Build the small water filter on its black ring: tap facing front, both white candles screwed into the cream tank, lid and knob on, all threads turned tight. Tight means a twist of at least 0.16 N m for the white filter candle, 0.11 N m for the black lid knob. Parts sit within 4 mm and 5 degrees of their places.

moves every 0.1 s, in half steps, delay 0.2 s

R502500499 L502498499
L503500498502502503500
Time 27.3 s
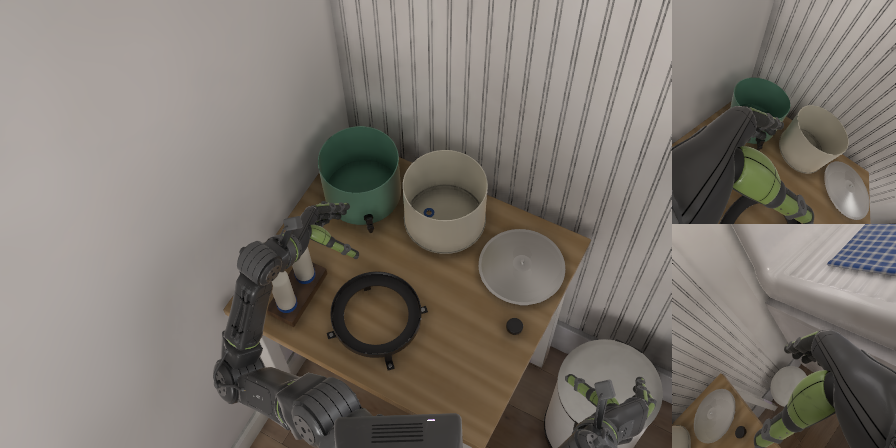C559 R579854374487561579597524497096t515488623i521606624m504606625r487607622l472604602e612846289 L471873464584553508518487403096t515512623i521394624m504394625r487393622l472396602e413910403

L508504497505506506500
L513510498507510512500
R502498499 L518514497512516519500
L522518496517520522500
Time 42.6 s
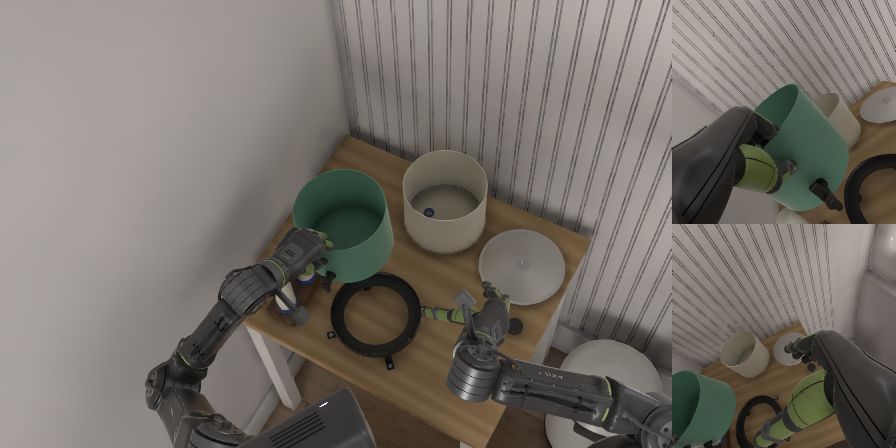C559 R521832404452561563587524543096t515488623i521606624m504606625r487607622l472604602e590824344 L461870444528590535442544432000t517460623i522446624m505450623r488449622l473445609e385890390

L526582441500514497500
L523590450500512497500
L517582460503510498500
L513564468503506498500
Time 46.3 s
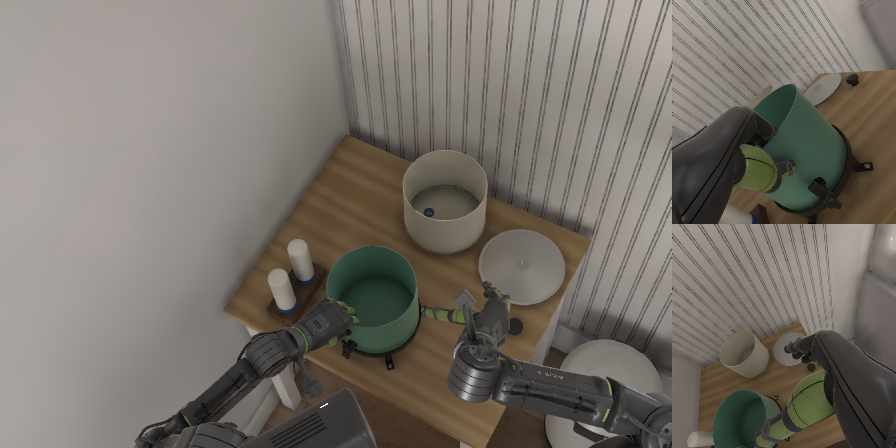C559 R521832404452561563587524543096t515488623i521606624m504606625r487607622l472604602e590824344 L469906425528591530428540443000t516459623i520445624m505450623r488449622l472445608e378902362

hold
hold
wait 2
R500506510498496497500t500506501i500494501m500493500r500493500l500495503 L502500499500500500500t497480491i500509496m499506496l500501500
R499516526496490491500t500512501i500488501m500488500r500488500l500491505 L502502499t499494498i500503499m499502499
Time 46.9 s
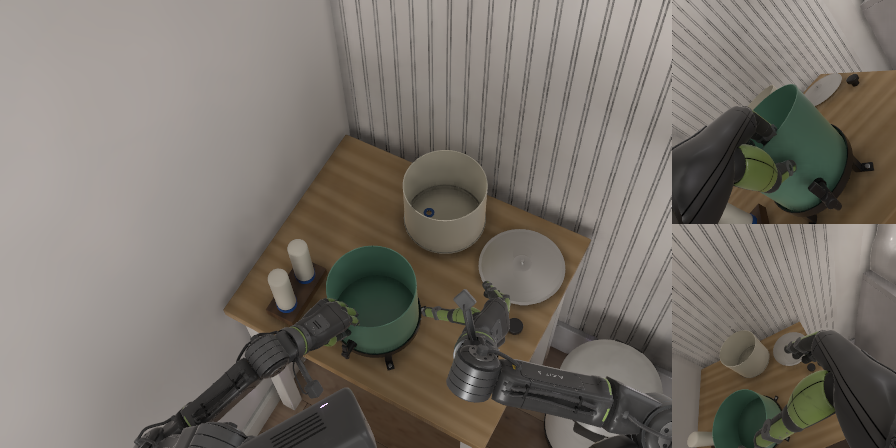C559 R521832404452561563587524543096t515488623i521606624m504606625r487607622l472604602e590824344 L468906425529591530428541444000t516460623i520445624m506450623r488449622l472445608e378902361

R496528545492484483500t500513501i500486501m500488500r500488500 Lt500501500i500499500m500499500r500499500l500499500
R496538561489478478500t500513500i500488500m500488500r500488500l501490504 Lt500504500i500497500m501497500r500496500l500498500
R493544570489476476500t500512500i500489500m500488500r500488500l501490503 Lt500506500i500495500m501494500r500493500l500494500
R494546572491476474500t500512500i500489500m500488500r500488500l501491502 L499502498t499516500i500484500m501484501r500484500l500484500
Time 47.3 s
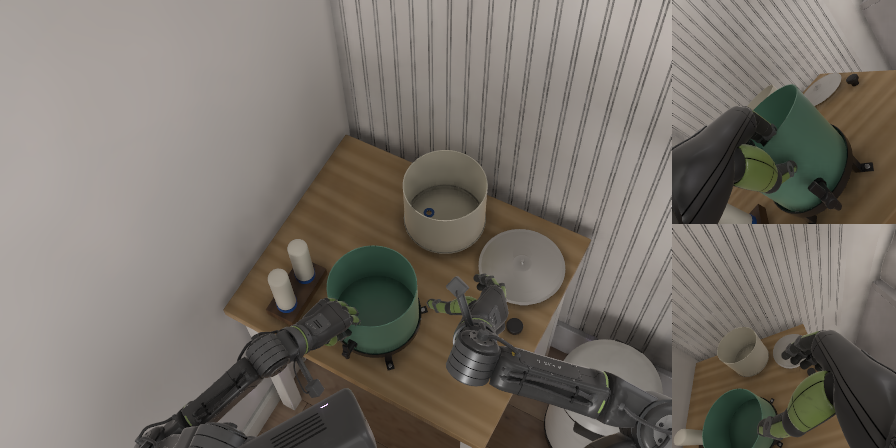C559 R520837411452568556585518550078t515500624i521592626m504594625r488595622l472596607e589826346 L469906425528591530428541443000t516461624i519444624m506448624r488448622l472444609e378902362

R494544572494474472500t500513500i500489500m500488500r500488500l500486501 Li501486501m499489501r500487500l500487500
R494544572496474471500t500511500i500488500m500488500r500488500l500488500e477506530 L500494497t499509501i501492501m499491501l500490500
R494546572496474471500t500510500i500489500m500488500r500489500l500489500e472506533 L500468497m499495501r500494500
R493546570498476471500t500503500i500494500m500495500r500495500l500497500e471506532 L499438498500498500500m498496500
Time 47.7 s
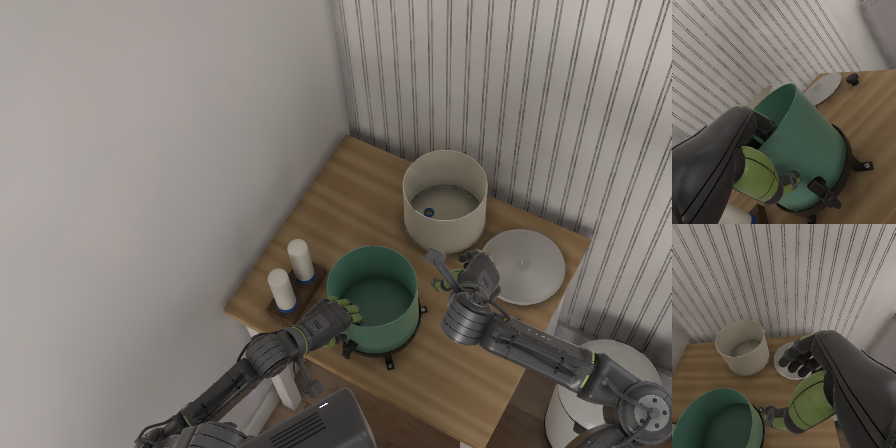C559 R519849429459582541575504566046t515517624i521577626m504578625r488578622l473578610e583830355 L469907425528591530428541444029t515476624i520429625m506435625r488433622l472430609e378902361

R493546570501476472500t500502500i500497500m500496500r500496500l500497500 L493416500m498497500
R493546570501474472500t500499500m500499500 L482410506500494500500
R493544570504474472500t500504499i500496499m500498499 L455430524502486496500
R493546570506474471500t500503500i500499500m500499500 L427464540502480496500
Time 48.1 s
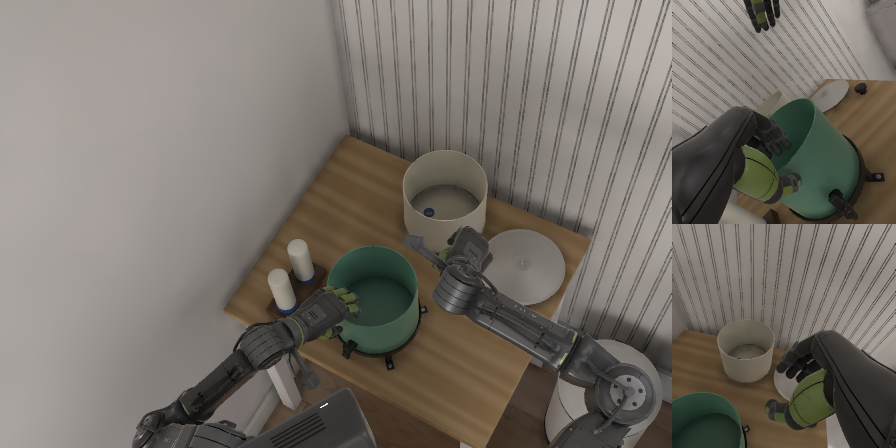C559 R518858443469589534562492578035t515521624i521570626m504571625r488571622l473574609e578831360 L467893426528591530429541443031t515476625i521430625m504431625r487429622l472428609e379901369

R492546569507474472500t500506499i500497499m500498499 L412488549502476496500
R490548567510474473500t501509498i500496499m500497499e464516529 L408498551504472495500e466492448
R493548568512476473500t500499500i500502500m500501500e463516528 L408502551504472495500e478500447
R496546568512476473500t500497501i500503501 L411504552504472495500
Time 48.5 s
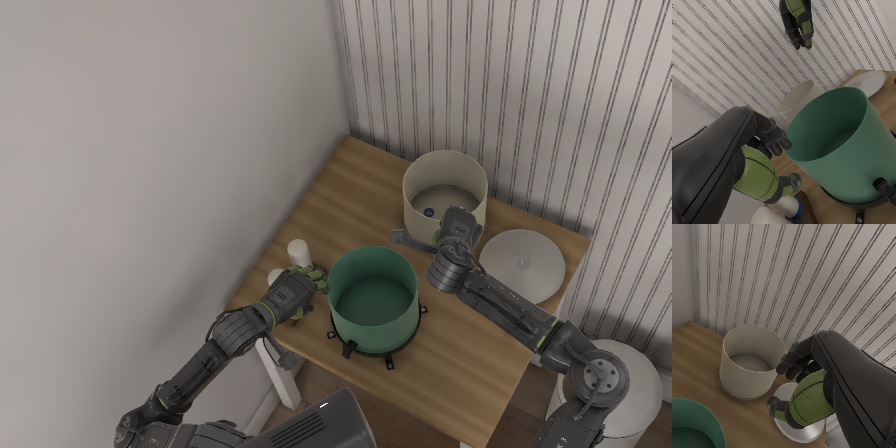C559 R517869458482593532543478588028t515525624i521568625m504569625r488570622l473573609e571835366 L451886435526590536440544433031t515476625i521430625m504430625r487429622l472428609e372895369

R494550569514474475500m500502501 L413506550505472496500
R493548568516474475500 L413510550505474496500
R495548566518474477500 L418526547505476496500
R495548564517476480500 L428544541505478496500
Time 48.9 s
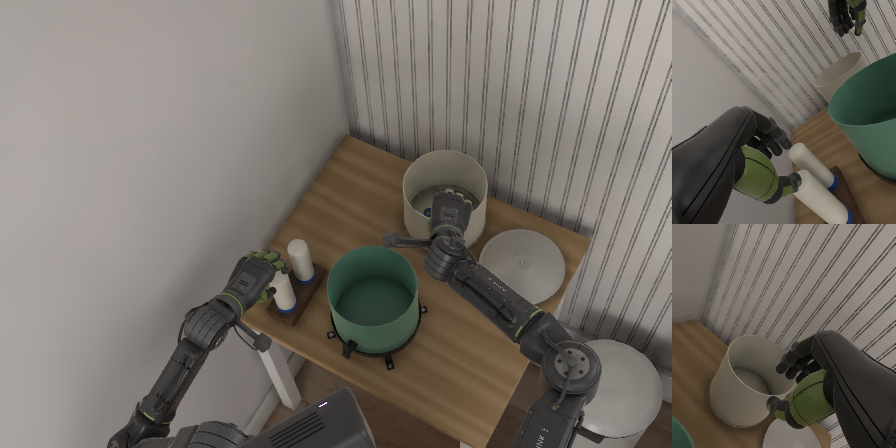C559 R515880474495592538520464591031t515524624i521570626m504570625r488570622l473573609e563839372 L431888447521588543457548423031t515476625i521430625m504430625r487429622l472428609e368895359

R495550544514482485500 L452552529504484499500
R498548521510490493500e471532512 L474548515503490500500
R500528507 L491528504
L499508498
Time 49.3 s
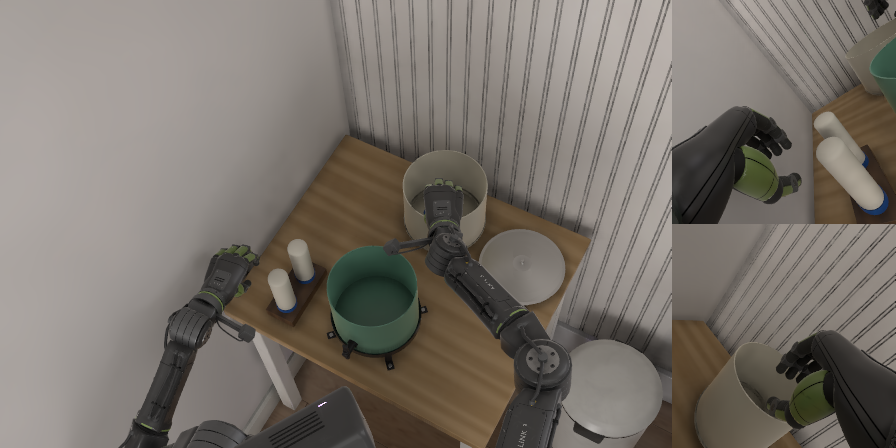C559 R514893486501588547500453588031t515524624i521570626m504570625r488570622l473573609e552849376 L417899455517586548470551419031t515476625i521430625m504430625r487429622l472428609e370899350

R500498497
R500498497500500500500
hold
hold
hold
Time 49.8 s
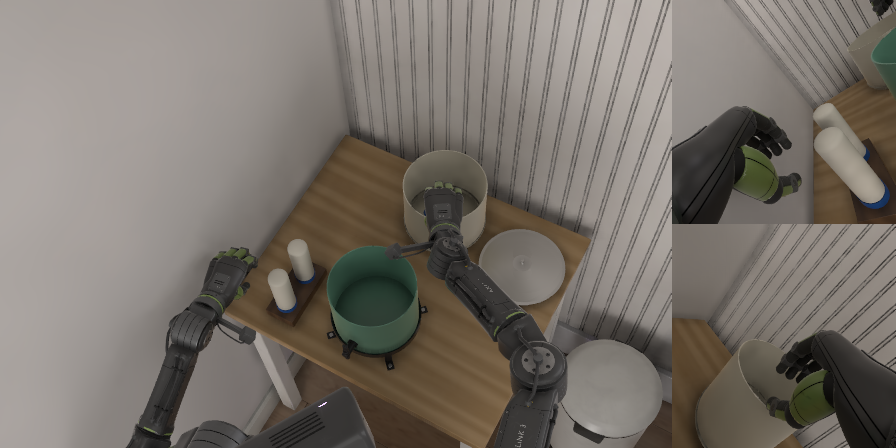C559 R515894487501588548499452588031t515524624i521570626m504570625r488570622l473573609e552850376 L416900455516586548470551419031t515476625i521430625m504430625r487429622l472428609e371899349

hold
R502494496
hold
R502494496
hold
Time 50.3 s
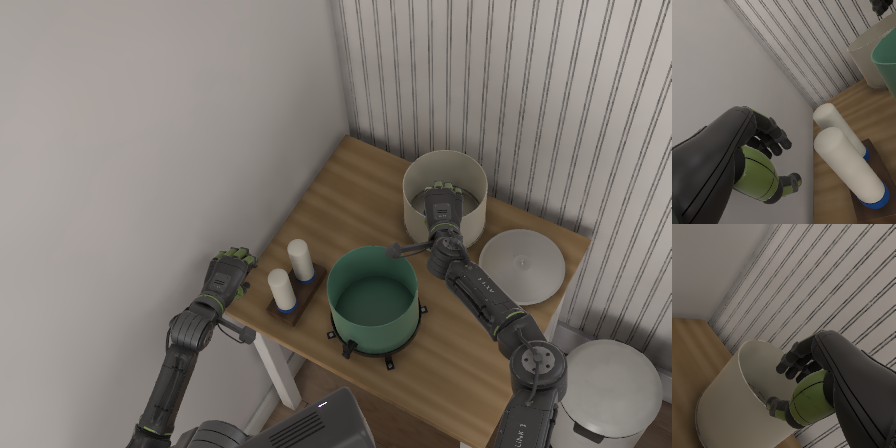C559 R515894487501588548499452588031t515524624i521570626m504570625r488570622l473573609e552850376 L417900455516586548470551419031t515476625i521430625m504430625r487429622l472428609e371899349

hold
hold
R496520495501500502500
R492540493
R494548495501498502500
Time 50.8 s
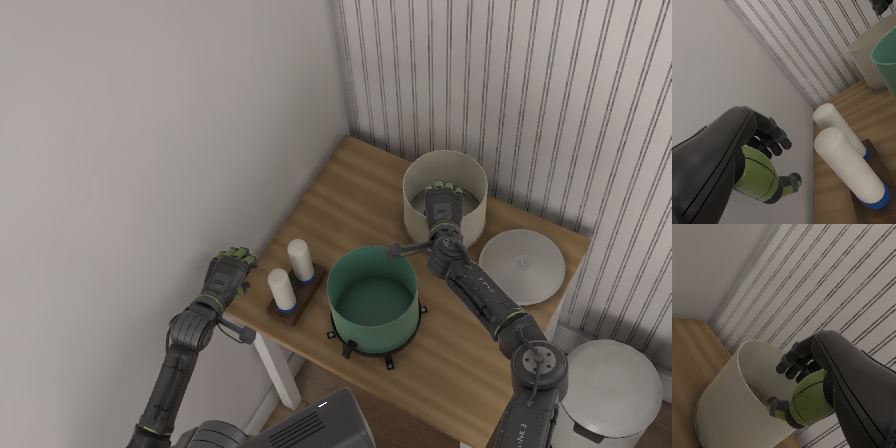C559 R515893487501588548500452588031t515524624i521570626m504570625r488570622l473573609e552849376 L417900455517586548470551419031t515476625i521430625m504430625r487429622l472428609e371899349

R498544497
R500544497
R500542497
R500538497
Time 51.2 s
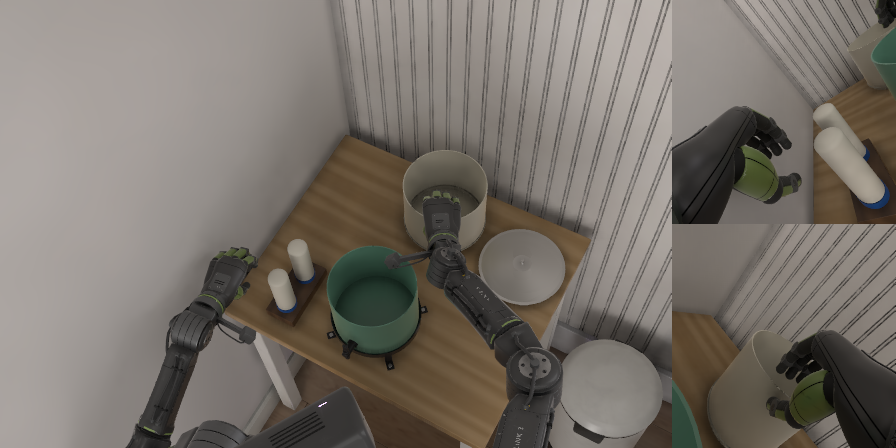C559 R513903486499588548499452588031t515524624i521570626m504570625r488570622l473573609e550856375 L417900456516586548470551419031t515476625i521430625m504430625r487429622l472428609e371899349

R500534497
R500520497
hold
hold
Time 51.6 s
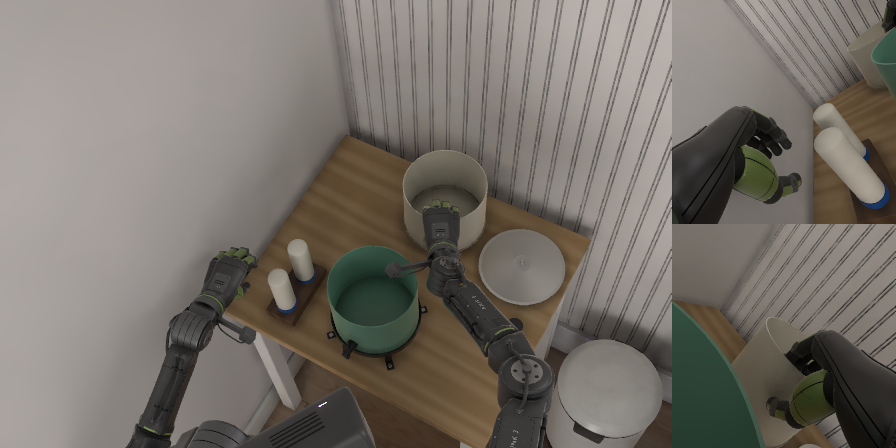C559 R513912486499588548499452588031t515524624i521570626m504570625r488570622l473573609e547862375 L417900455516586548470551419031t515476625i521430625m504430625r487429622l472428609e371899349

hold
Rt500506500i500494500m500495500r500495500l500495500
hold
Ri500494500m500495500r500495500l500495500
Rt500504500i500494500m500495500r500495500l500495500
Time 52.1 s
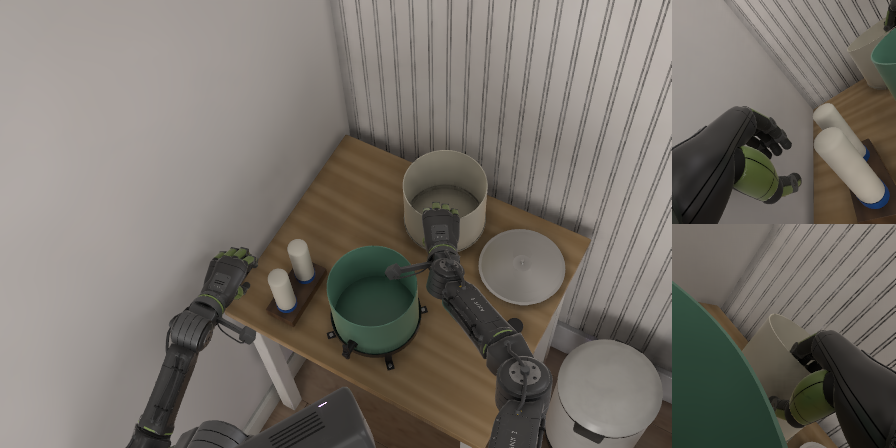C559 R513913486499588548499452588026t515526624i521567626m504568625r488568622l473570609e547863375 L417900455516586548470551419031t515476625i521430625m504430625r487429622l472428609e371899349

Rt500504500i500494500m500495500r500495500l500495500
Rt500504500i500499500m500495500r500495500l500495500
Rt500504500m500495500r500494500l500495500
Rt500504500m500495500r500495500l500494500
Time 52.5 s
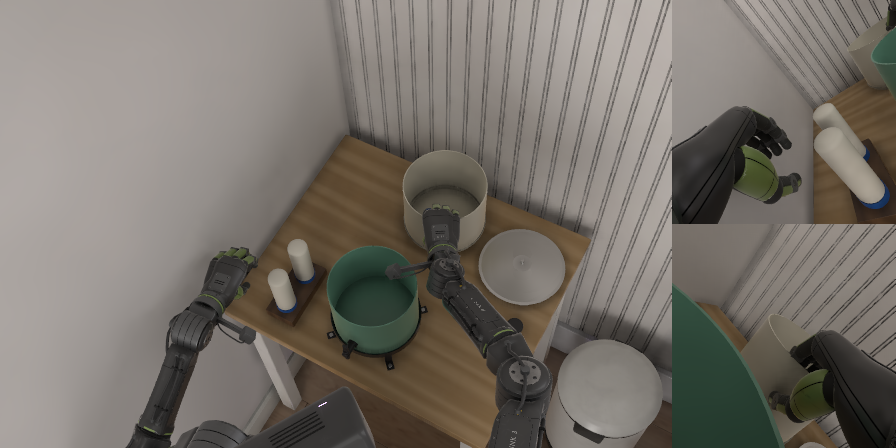C559 R513913486499588548499452588014t515532624i521561626m504561625r488561622l472564609e547863375 L417900456516586548470551419031t515476625i521430625m504430625r487429622l472428609e371899349

Rt499504500m500495500r500494500l500494500
Rt499505500m500495500r500494500l500494500
Rt499500500m500495500l500495500
Rt500507498i500495499m500499499r500499500l501499500
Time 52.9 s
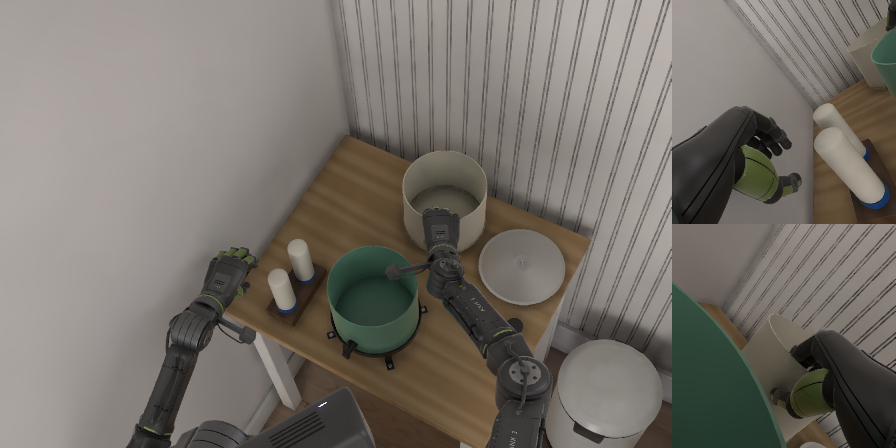C559 R513913486499588548499452588008t515536625i521562626m504555625r488555622l472557609e547863375 L417900455516586548470551419031t515476625i521430625m504430625r487429622l472428609e371899349

Rt502520492i499488496m500497497l501498499
R503498498t504531485i499482493m500495496
Rt504533483i499484493m500494496l500497499
Rt503530484i500486495r500499500
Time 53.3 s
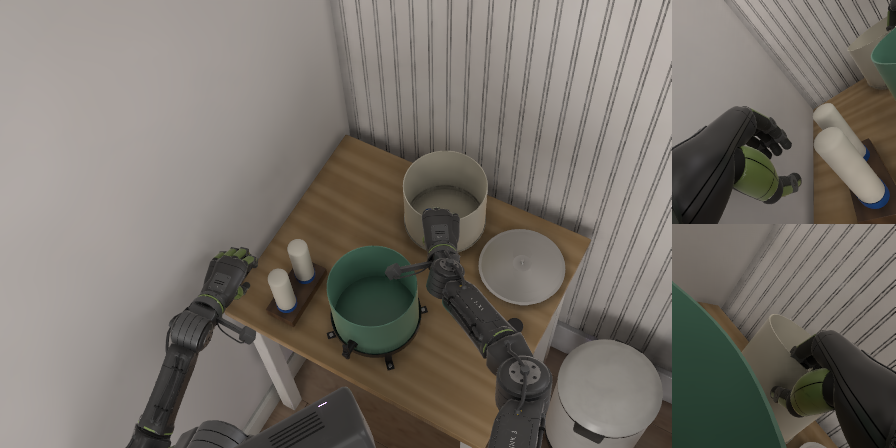C559 R513913486499588548499452588001t516539624i520558624m504551624r487552622l473555609e547863375 L417900455516586548470551419031t515476625i521430625m504430625r487429622l472428609e371899349

Rt502528485m501496498
R502496499503500500500i500486495m501495498l501497499
Rt501527486
hold
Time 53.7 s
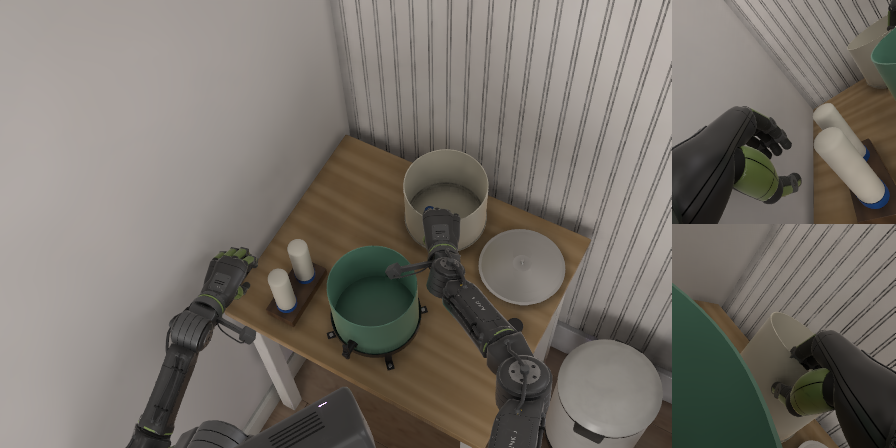C559 R513913486499588547499453588000t517542623i521557624m504550623r487552622l472554609e547862375 L417900455516586548470551419031t515476625i521430625m504430625r487429622l472428609e371899349

R500492497e498494501 L500494497
R500482497i499485494m500494497r500499500l500498500e498482501 L500484497e500486500
R499466498e498472501 L500468497e501472502
R500446500t499528486e500460500 L502454496e500462503
